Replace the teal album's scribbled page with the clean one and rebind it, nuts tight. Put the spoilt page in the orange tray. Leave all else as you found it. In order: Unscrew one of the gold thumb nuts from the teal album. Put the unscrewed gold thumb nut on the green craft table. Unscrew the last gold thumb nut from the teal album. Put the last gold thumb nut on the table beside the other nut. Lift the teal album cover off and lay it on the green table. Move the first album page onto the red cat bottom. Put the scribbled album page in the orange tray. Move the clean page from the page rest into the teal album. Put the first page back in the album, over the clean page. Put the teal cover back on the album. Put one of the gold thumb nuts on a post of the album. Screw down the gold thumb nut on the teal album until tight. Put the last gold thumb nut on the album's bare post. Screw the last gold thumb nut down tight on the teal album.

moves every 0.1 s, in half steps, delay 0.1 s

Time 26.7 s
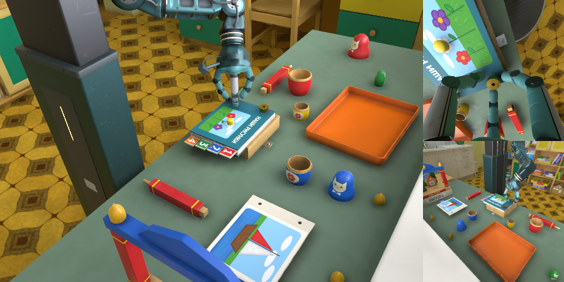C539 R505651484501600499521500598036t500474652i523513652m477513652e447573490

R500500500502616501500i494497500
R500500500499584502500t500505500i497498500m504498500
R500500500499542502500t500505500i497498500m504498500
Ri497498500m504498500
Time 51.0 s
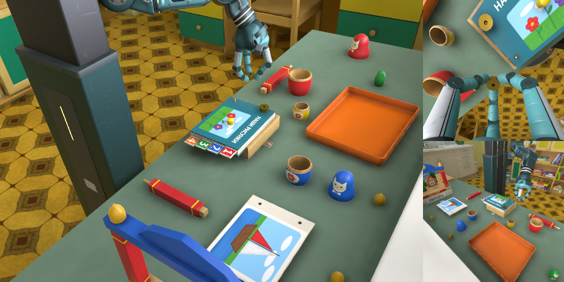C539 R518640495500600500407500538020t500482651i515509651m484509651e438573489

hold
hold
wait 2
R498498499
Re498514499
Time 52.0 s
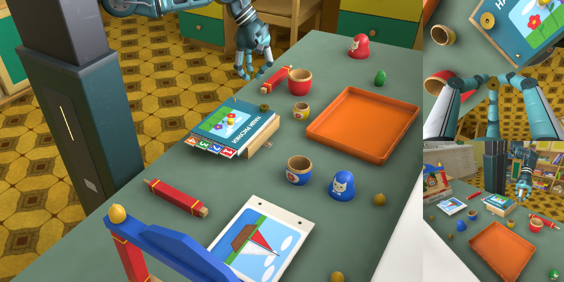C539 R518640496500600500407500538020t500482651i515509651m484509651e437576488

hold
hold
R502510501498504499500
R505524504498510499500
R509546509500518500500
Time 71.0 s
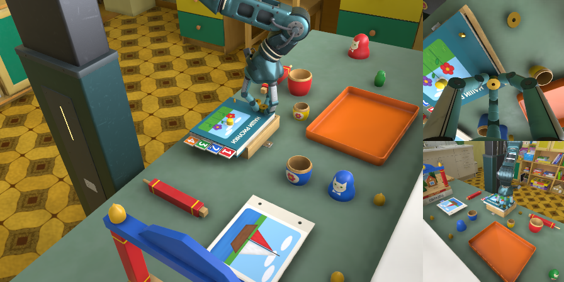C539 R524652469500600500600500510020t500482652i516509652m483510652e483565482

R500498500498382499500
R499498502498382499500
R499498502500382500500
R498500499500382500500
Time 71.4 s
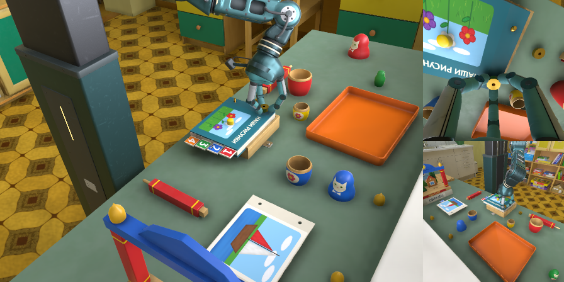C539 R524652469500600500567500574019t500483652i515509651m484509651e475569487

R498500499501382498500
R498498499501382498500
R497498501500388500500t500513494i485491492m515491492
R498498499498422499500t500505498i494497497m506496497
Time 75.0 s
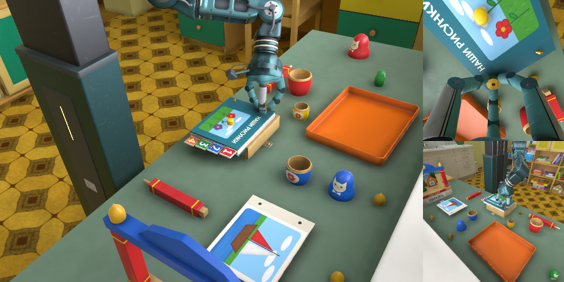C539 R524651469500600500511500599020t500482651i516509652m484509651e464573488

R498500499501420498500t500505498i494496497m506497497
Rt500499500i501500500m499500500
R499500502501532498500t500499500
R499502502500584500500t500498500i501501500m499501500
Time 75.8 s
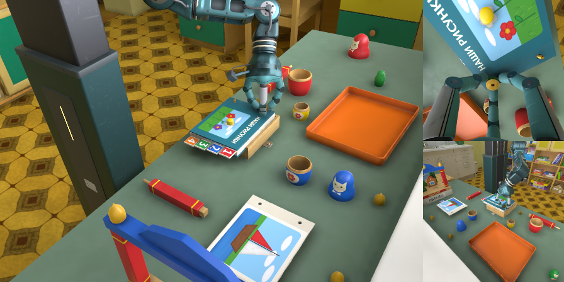C539 R524652470500600500523500597027t500478652i519511652m481511652e465573488

R501498498501618503500
R500498500502618501500
R500500500500618500500
R501500498499618502500t500501500i499499500m501500500
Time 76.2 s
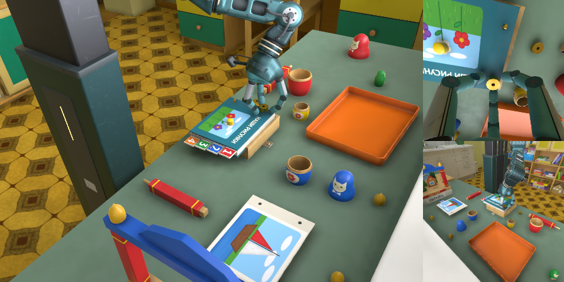C539 R524651470500600500588500548036t500474652i522513652m477513652e479567485

R501498498499616502500t500504500i496498500m506497500
R501498498500612500500m508496500
R500500500500580500500t500504500i496498500m503498500
Rt500504500i496498500m504498500
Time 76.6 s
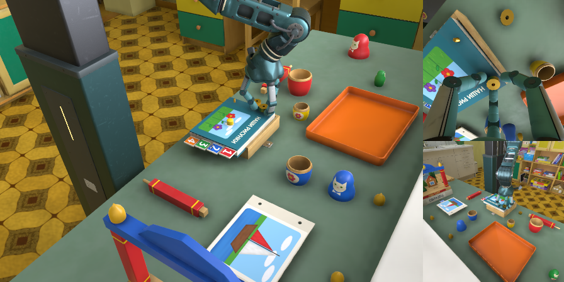C539 R524651469500600499595500468029t500477652i520511652m481511652e484564478

R499500502501468498500t500504500i496498500m499500500
R500500500501416498500t500500499i499499500m502499500
R499500502500388500500t500504497i493496496m508496496
R499500502499382502500t500509496i488493493m514492493
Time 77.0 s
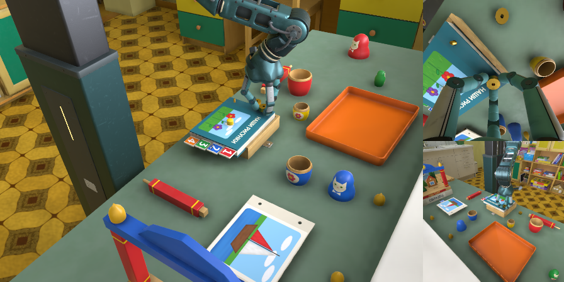C539 R524651469501600500598499479024t500480652i517510652m482510653e483564479

R497500501500382500500t500514494i483490489m518489489
R497498501500382500500t500515493i482489489m520489488
R497498501500382500500
R499500502498382499500
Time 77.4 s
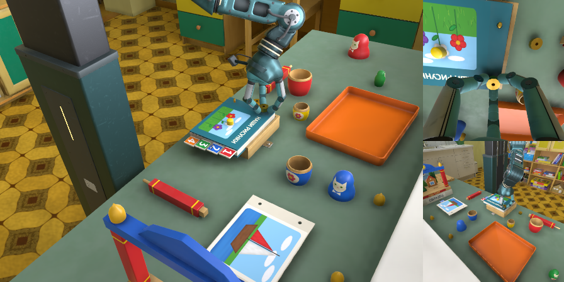C539 R524652469500600501581500558020t500482651i515509651m484509651e478568485

R500500500498382499500
R498498499501380498500
R498498499501380498500
R498500499501386498500t500511495i486491492m515491491
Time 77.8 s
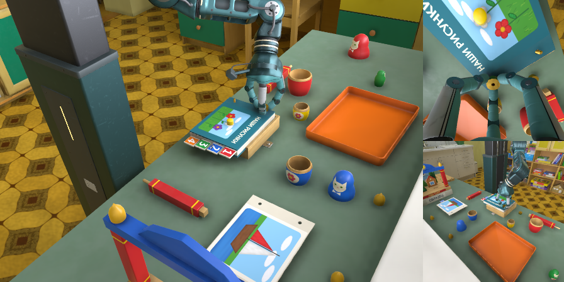C539 R524651469499600500511500599020t500482651i515509651m484509651e464573488

R500500500499422497500t500504498i494497497m506496497
Rt500499500i501500500m499500500
R499500502501530498500t500499500
R499500502500582500500t500498500i501501500m499501500
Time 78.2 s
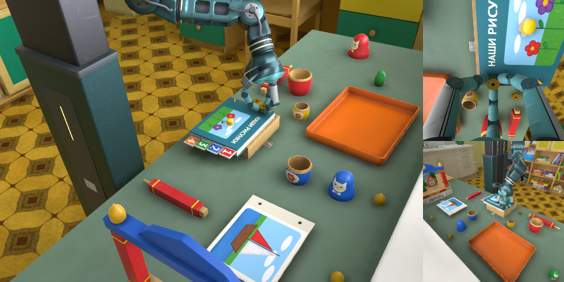C539 R524651469500600500458500591023t500480651i516509651m483510652e454575488

R502500501500612500500t500498500i502501500m499501500
R502500501500618500500t500497500i503502500m497502500
R502498501500618500500
R500498500499618502500i503502500m497502500
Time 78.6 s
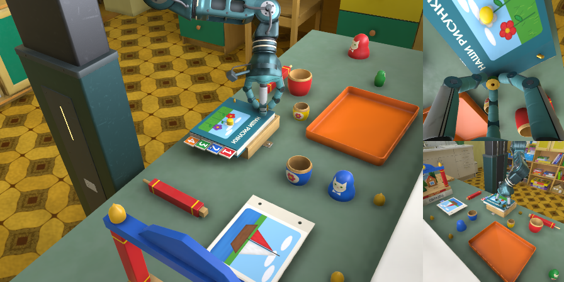C539 R524652470500600500523500597027t500478651i518510651m481511652e465573488

R501498498501618503500t500498501i503502501
R501498498502618501500i503502501m498501501
R503500499500616500500t500498501
R501500498500616500500t500501501i499500501m501499501
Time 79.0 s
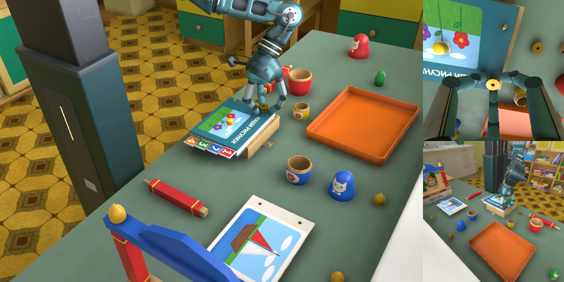C539 R524651470500600500593500538034t500475652i522512652m478513652e481566483

R501498498500616500500t500505500i497498500m504497500
R500498500500612500500i496498500m505497500
R500500500501578503500t500506500i496497500m505497500
R498500499502534501500t500504500i496498500m504498500
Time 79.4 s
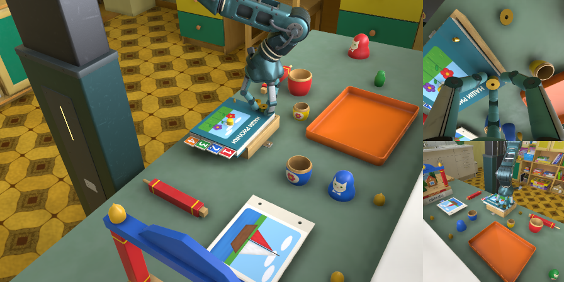C539 R524651469500600499595499468028t500478653i520511652m481511653e483564478

R500500500500470500500t500502499i498499499m504498498
R499500502501416498500t500506497i493496496m509495495
R501500503500388500500t500510495i488493494m513492493
R499500502500382500500t500512494i486492492m516491491
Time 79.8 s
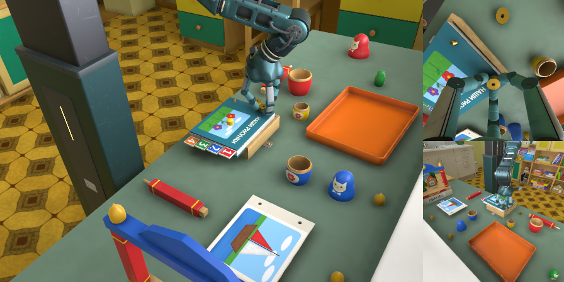C539 R524651469500600500598500479022t500481652i517510652m483510652e484564479

R499500502500382500500t500513494i485491492m517490490
R500498500500382500500t500514493i483490490m519489489
R499498502498380499500t500515493m520488488
R499500502498380499500
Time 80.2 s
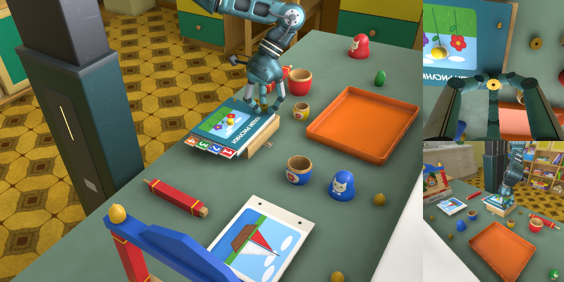C539 R524651469500600501575500566020t500482652i515509651m484509652e475569486

R499500502498380499500
R497500501501380498500
R497500501501380498500
R498500499500386500500t500512494i486492492m516491491
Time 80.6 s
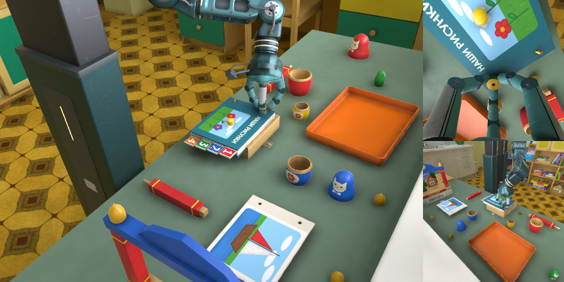C539 R524651469500600500511500599019t500482652i515509651m484509652e464573488

R498498499498420499500t500505498i495497497m506496497
R497498501499460497500t500499500i501500500m499500500
Rt500499500
Rt500498500i501501500m499501500
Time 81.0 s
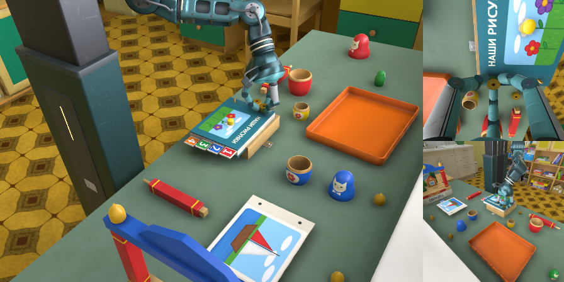C539 R524651469500600500455500589022t500480652i516509651m483510652e453576488

R500500500t500498500i502501500m499501500
R500500500500498500500t500495500i504503500m496502500
Rt500495500i505503501m495503500
Rm496502500
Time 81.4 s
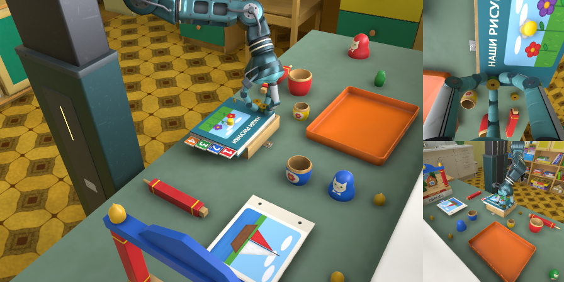C539 R524651469500600500454500589031t500476652i520512651m479512652e452576488

R500500500500506500500i503502501
R500500500500542500500t500499500
R502500501500586500500
R502500501500612500500
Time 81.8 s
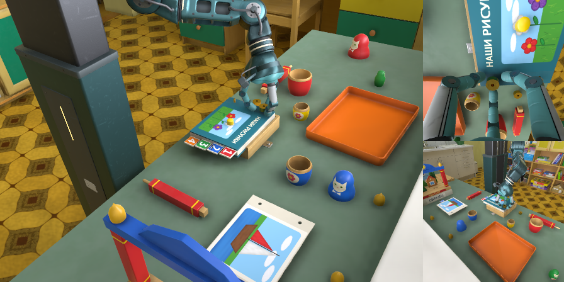C539 R524651469500600500472500596036t500474652i523513652m477513652e454575488

R502500501499618502500
R500500500499618502500
R501498498499618502500
R501498498499618502500
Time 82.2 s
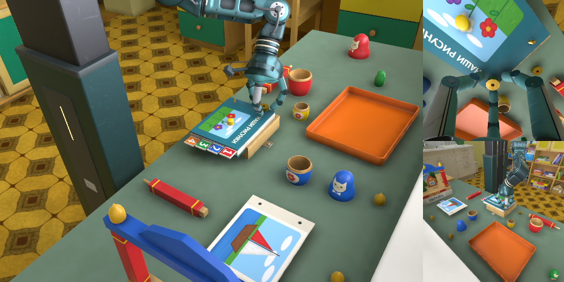C539 R524652470500600500561500579036t500474652i523513652m477513652e473570487

R500498500500616500500
R500498500500616500500
R501500498500616500500t500501500i498499500m502499500
R503498499502618501500t500504500i496498500m504498500
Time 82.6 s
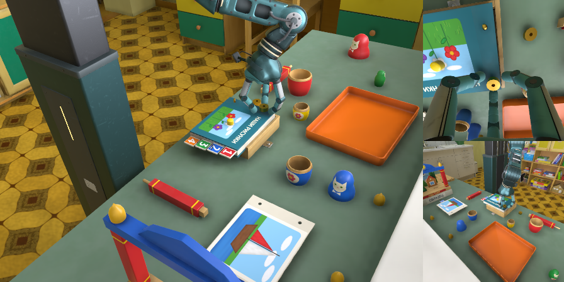C539 R524651470500600500598500518036t500474652i523513652m477513652e481566483

R501500498502614501500
R498500499502578501500t500504500i496498500m504498500
R500500500500532500500t500504500i496498500m504498500
R502500501500470500500t500504500i496498500m504498500
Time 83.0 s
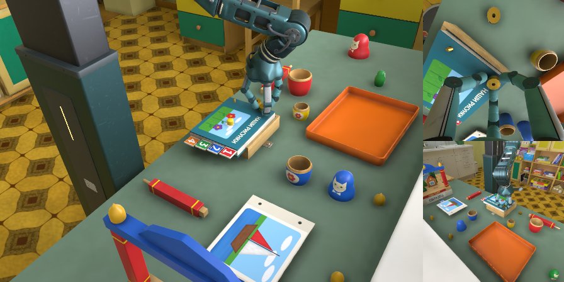C539 R524651469500600500589500454026t500479652i518510652m482511652e483564477

R502500501500418500500t500501500i499499500m501499500
R499500502500388500500t500505498i492496496m508496496
R499500502500382500500t500511494i485491491m516491491
R500500500500382500500t500516492i480488488m521488487
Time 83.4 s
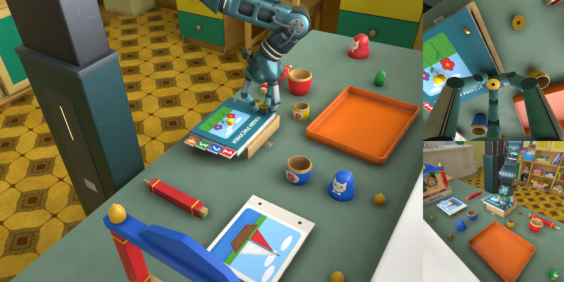C539 R524651469500600500600500510022t500480652i516509652m483510652e484564480

R500498500500382500500
R497498501498382499500
R497498501498382499500m519489489
R497500501500382500500
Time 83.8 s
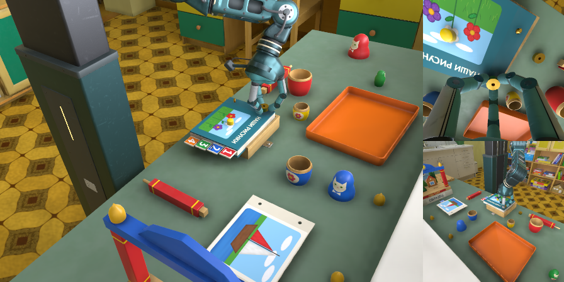C539 R524651469500600500550500586019t500481651i515509651m484509651e471571488

R500500500500382500500
R498500499501382498500
R498498499501388498500t500512495i485491492m515491492
R498498499501422498500t500504498i494497497m506496497
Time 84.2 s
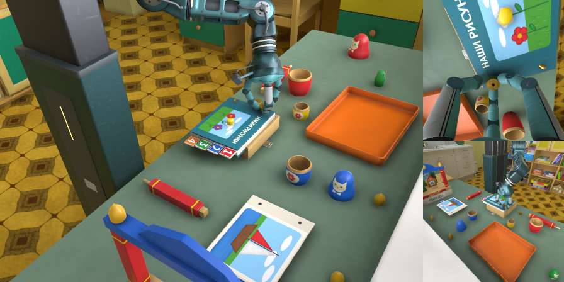C539 R524651469500600500470500595020t500481651i515509651m484509652e456575488

Rt500499500i501500500m499500500
R500500500500530500500t500499500
R500500500500584500500t500498500i501501500m499501500
R502500501500612500500t500498500i502501500m499501500
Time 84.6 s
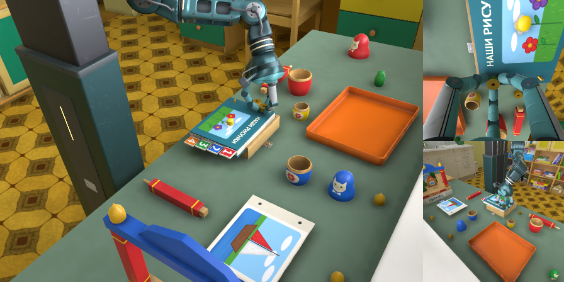C539 R524651469500600500481500598024t500479652i517510652m482510652e457575488

R502500501499618502500t500496499i504502499m497502499
R500500500499618502500
R500500500499618502500t500498500i503502500m497502500
R500500500501618503500t500499501i503502501m497502501
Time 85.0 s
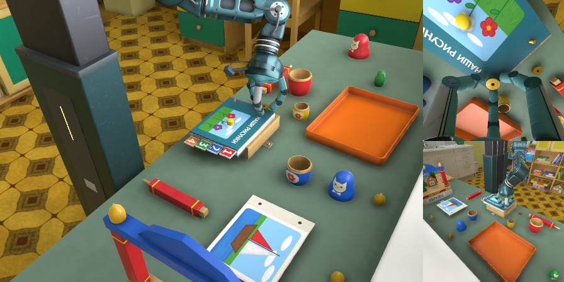C539 R524652469501600500561500580031t500475651i520512651m480512651e473570487

R500498500502618501500t500499501
R500498500500618500500t500498501i502501501
R500498500499618502500t500501501i500500501m501499501
R501498498499616502500t500504500i497498500m504498500
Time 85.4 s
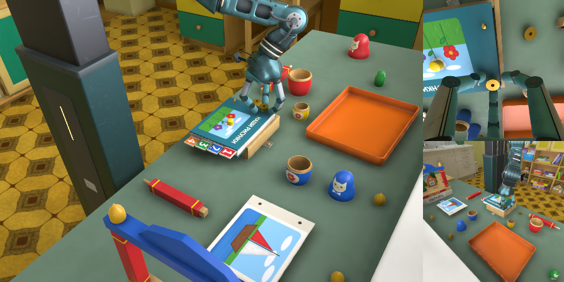C539 R524651470500600500600500508035t500474652i523513652m478513652e483565481

R501500498500612500500t500505500i496498500
R498500499502580501500t500505500i496498500m505497500
Rt500504500i496498500m504497500
R500500500501470498500t500504500i496498500
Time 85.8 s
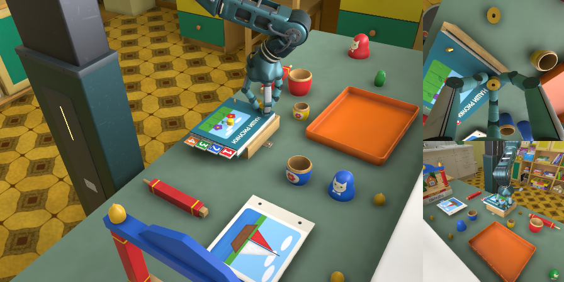C539 R524651469499600500588501453025t500480652i518511652m482511653e483564477

R502500501499416497500t500503498i496498498m505497497
R501500503500386500500t500507496i491495495m510494494
R501500503500382500500t500512493i485492491m516491490
R500500500500382500500t500515493i483490490m519489489
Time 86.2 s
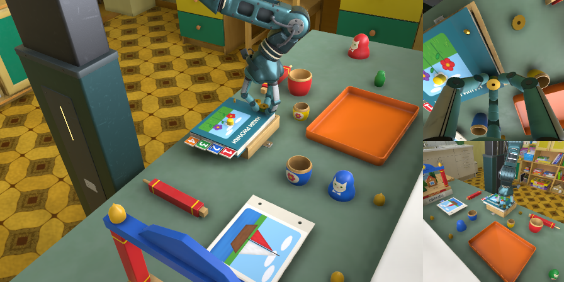C539 R524651469500600500598500520021t500481652i516509651m483510652e483565482

R500498500498380499500t500516492i482490489m520488488
R500498500498380499500i483490490
R499498502498382499500m519489489
R500498500500382500500t500515493
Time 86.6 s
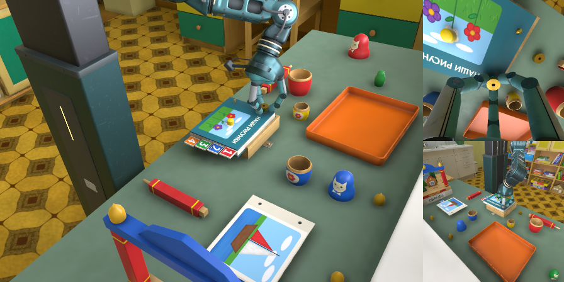C539 R524651469500600500559500581020t500482651i516509651m484509651e475569487

R500500500500382500500
R500500500501382498500
R499498502499386497500t500512494i486491492m515491491
R500498500499420497500t500505498i494497497m506496497
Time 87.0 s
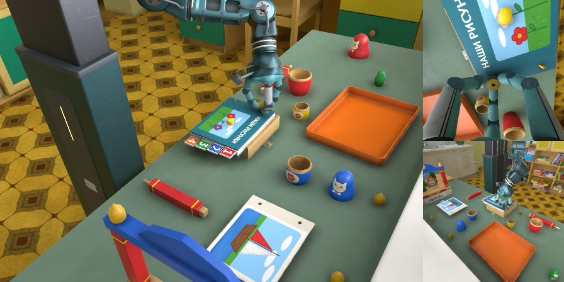C539 R524651469499600500470500596020t500482651i516509651m484509651e456575488

Rt500499500i501500500m499500500
R500500500501530498500t500499500
R499500502500584500500t500498500i501501500m499501500
R499500502500612500500t500498500i502501500m499501500
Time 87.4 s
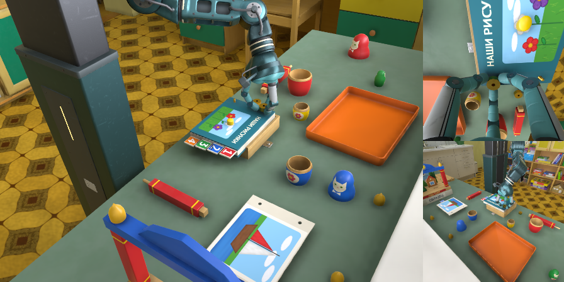C539 R524651470500600500482500598024t500479652i517510651m482510652e457575488

R500500500499618502500t500496500i503502500m497502500
R500500500499618502500
R503498499499618502500
R501498498500618500500t500498500i502501500m498501500
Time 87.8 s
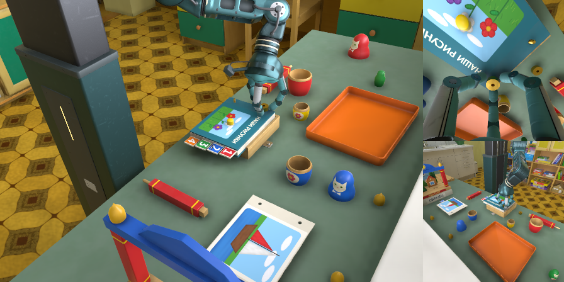C539 R524651470500600500552500585030t500476652i520511651m480512652e469571488

R500498500502616501500i502501501m498501500
R500500500502616501500i502501501
R501498498500618500500t500501501i500500501m501499501
R501498498499618502500t500504501i497498501m504498501
